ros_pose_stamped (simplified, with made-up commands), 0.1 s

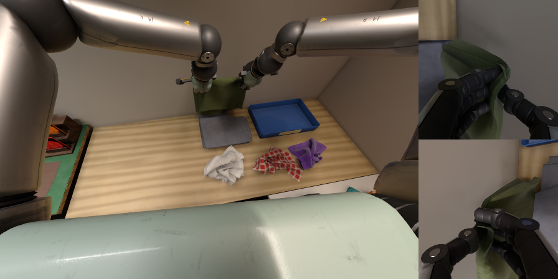R 691 -220 1068, 65 5 -76, -76 -6 -65, 3, tips 0 -10 143, 23 -7 142, 0 11 147, -23 3 145. L 672 -13 1072, 65 6 -76, 76 5 65, 3, tips 0 18 144, 23 5 144, 0 -3 146, -23 1 144. Base. Head -5 58. Camera 125 -8 1483, 52 -4 -85, -9 -100 0
right_pose: {position: {x: 0.6910, y: -0.2199, z: 1.0676}, orientation: {x: -0.689, y: 0.636, z: -0.235, w: 0.256}}
right_gripper: {position: 0.0029}
right_thumb: {thumb_x: 0.0000, thumb_y: -0.0098, thumb_z: 0.1431}
right_index: {index_x: 0.0230, index_y: -0.0065, index_z: 0.1416}
right_middle: {middle_x: 0.0000, middle_y: 0.0108, middle_z: 0.1470}
right_ring: {ring_x: -0.0230, ring_y: 0.0030, ring_z: 0.1453}
left_pose: {position: {x: 0.6724, y: -0.0133, z: 1.0715}, orientation: {x: 0.638, y: 0.686, z: 0.260, w: 0.232}}
left_gripper: {position: 0.0033}
left_thumb: {thumb_x: 0.0000, thumb_y: 0.0176, thumb_z: 0.1437}
left_index: {index_x: 0.0230, index_y: 0.0048, index_z: 0.1441}
left_middle: {middle_x: 0.0000, middle_y: -0.0034, middle_z: 0.1462}
left_ring: {ring_x: -0.0230, ring_y: 0.0007, ring_z: 0.1445}
base: {forward: 0.0000, left: 0.0000, turn_left: 0.000}
head: {pan: -0.086, tilt: 1.014}

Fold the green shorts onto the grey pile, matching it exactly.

right_pose: {position: {x: 0.7060, y: -0.2399, z: 1.0674}, orientation: {x: -0.687, y: 0.634, z: -0.241, w: 0.261}}
right_gripper: {position: 0.0000}
right_thumb: {thumb_x: 0.0000, thumb_y: 0.0105, thumb_z: 0.1312}
right_index: {index_x: 0.0230, index_y: -0.0093, index_z: 0.1399}
right_middle: {middle_x: 0.0000, middle_y: -0.0063, middle_z: 0.1400}
right_ring: {ring_x: -0.0230, ring_y: -0.0078, ring_z: 0.1400}
left_pose: {position: {x: 0.6869, y: -0.0320, z: 1.0706}, orientation: {x: 0.636, y: 0.685, z: 0.265, w: 0.238}}
left_gripper: {position: 0.0000}
left_thumb: {thumb_x: 0.0000, thumb_y: -0.0058, thumb_z: 0.1322}
left_index: {index_x: 0.0230, index_y: 0.0140, index_z: 0.1387}
left_middle: {middle_x: 0.0000, middle_y: 0.0116, middle_z: 0.1388}
left_ring: {ring_x: -0.0230, ring_y: 0.0101, ring_z: 0.1394}
base: {forward: 0.0002, left: 0.0000, turn_left: 0.000}
